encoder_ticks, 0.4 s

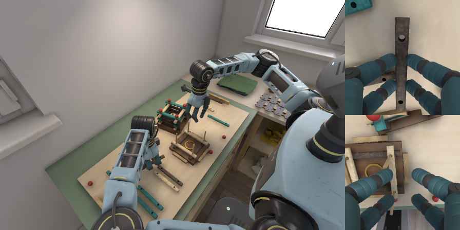R joints 105 35 -91 103 -77 94 -18, 444 -97 161, 1 0 -100, -6 -100 0, 21, tips 19 -19 131, 19 19 131, -19 19 132, -19 -18 131. L joints 96 43 -97 100 -87 86 40, 483 167 66, 0 0 -100, 96 -28 0, 8, tips 18 11 130, 19 -14 131, -19 -14 131, -19 11 131. Torso joints 551. Base. Camera 174 390 681, 47 -56 -69, -77 -64 -1
3242,2444,1012,3217,1174,3122,1839,21,19,-19,131,19,19,131,-19,19,132,-19,-18,131,3135,2540,943,3185,1061,3024,2503,8,18,11,130,19,-14,131,-19,-14,131,-19,11,131,551,0,0,2048

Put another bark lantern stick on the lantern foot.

3229,2487,970,2987,1140,3128,1993,22,19,-19,131,19,19,131,-19,19,132,-19,-18,131,3192,2419,976,3242,1124,3059,2781,0,18,-1,125,19,6,122,-19,5,122,-19,-8,122,552,0,0,2048
